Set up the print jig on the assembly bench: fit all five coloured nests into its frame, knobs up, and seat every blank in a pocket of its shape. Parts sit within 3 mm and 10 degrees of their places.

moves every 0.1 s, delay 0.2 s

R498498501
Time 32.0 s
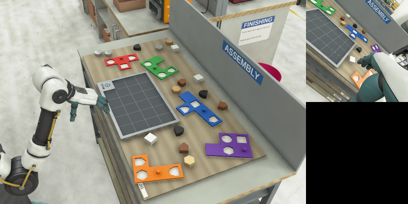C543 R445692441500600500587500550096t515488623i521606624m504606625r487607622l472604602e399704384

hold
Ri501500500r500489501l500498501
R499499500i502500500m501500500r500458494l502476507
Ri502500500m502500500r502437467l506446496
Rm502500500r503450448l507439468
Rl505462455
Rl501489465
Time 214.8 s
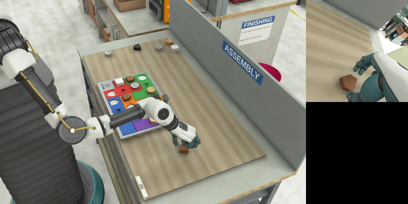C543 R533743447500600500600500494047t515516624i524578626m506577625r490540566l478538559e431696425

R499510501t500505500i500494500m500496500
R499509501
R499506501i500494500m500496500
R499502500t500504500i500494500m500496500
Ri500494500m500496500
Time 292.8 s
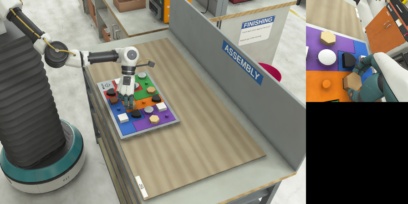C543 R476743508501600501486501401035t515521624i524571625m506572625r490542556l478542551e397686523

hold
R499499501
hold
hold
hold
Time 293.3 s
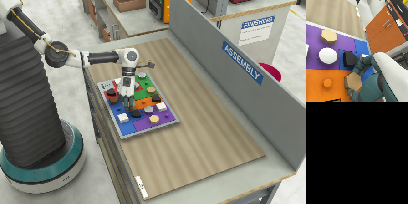C543 R476745508501600501486501401035t515521624i524571625m506572625r490542556l478542551e397687524

hold
hold
hold
R499499501
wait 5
R499498502
hold
hold
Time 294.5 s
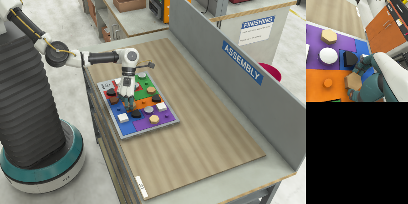C543 R476745508501600501486501401035t515521624i524571625m506572625r490542556l478542551e397687525

hold
Rt500507499i500496500m500497500
Rt500499500i500499500m500499500
Rt500498500i500502500m500502500
Rt500496500i500504500m500504500
hold
Ri500503500r500500501l500499501
R498498500r500500503l501498503
Rr500499503l501498505
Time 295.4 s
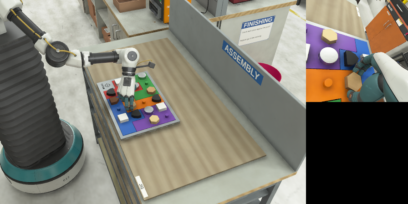C543 R476745508501600501486501401043t515517624i524575626m506576625r490542556l478542551e398687525

R498495500r500498506l500499503
R499490501r500499504l500499505
R499482501
R498473500r500500502l501499504
R501465497t500489500i500512500m500512500r500500502l501500502
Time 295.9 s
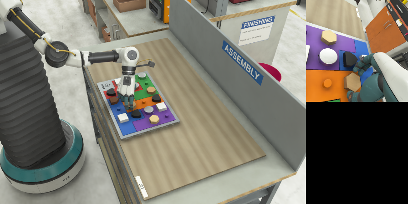C543 R476743508501600501486501401045t515517624i524576626m506576625r490541562l478539557e397686524

R507460492t500480500i500520500m500521500r500500502
R513460485r500500502
R519459480
R518460481
R512462488
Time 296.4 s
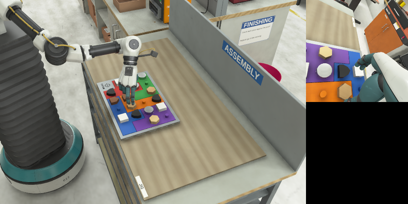C543 R480726504501600501486501401082t515498625i524595626m506596625r490541565l479539560e400679519

R504467494
R499475498499500500500
R497485500
hold
hold
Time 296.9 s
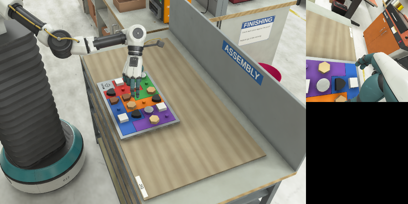C543 R485711499501600501486501401085t515497624i524596626m506597625r490540566l479539560e406671520

hold
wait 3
R497498501
hold
hold
hold
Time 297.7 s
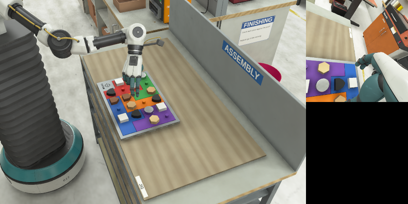C543 R485711499501600501486501401085t515497624i524596626m506597625r490540566l479539560e406671520

hold
hold
hold
hold
hold
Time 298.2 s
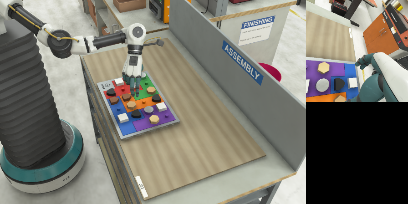C543 R485711499501600501486501401085t515497624i524596626m506597625r490540566l479539560e406671520

hold
hold
hold
hold
hold
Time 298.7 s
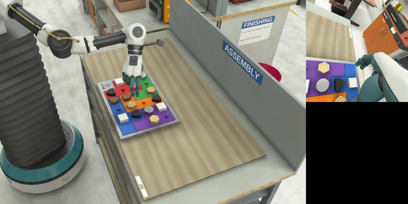C543 R485711499501600501486501401085t515497624i524596626m506597625r490540566l479539560e406671520

done
